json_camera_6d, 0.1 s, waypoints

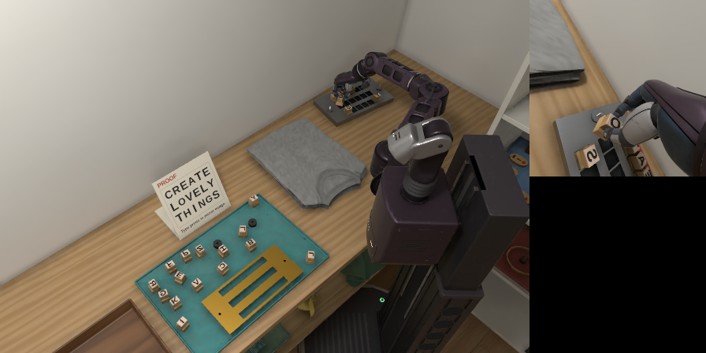R 280 -294 1762, -1 65 76, -92 -30 25, 7, tips 13 25 105, 14 51 106, 6 38 54, -9 35 48, -18 35 44. Base. Camera 1246, 1 -65 -76
{"arm": {"position": [0.280, -0.294, 1.762], "rotation": [-0.394, 0.698, -0.598, -0.919, -0.304, 0.251], "gripper": 0.007, "thumb": [0.013, 0.025, 0.105], "index": [0.014, 0.051, 0.106], "middle": [0.006, 0.038, 0.054], "ring": [-0.009, 0.035, 0.048], "little": [-0.018, 0.035, 0.044]}, "base": [0.000, 0.000, 0.000]}

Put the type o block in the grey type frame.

{"arm": {"position": [0.360, -0.344, 1.814], "rotation": [-0.763, 0.491, -0.421, -0.647, -0.583, 0.491], "gripper": 0.000, "thumb": [0.015, 0.034, 0.103], "index": [0.014, 0.042, 0.104], "middle": [0.006, 0.037, 0.054], "ring": [-0.008, 0.035, 0.049], "little": [-0.017, 0.034, 0.044]}, "base": [0.000, 0.000, 0.001]}
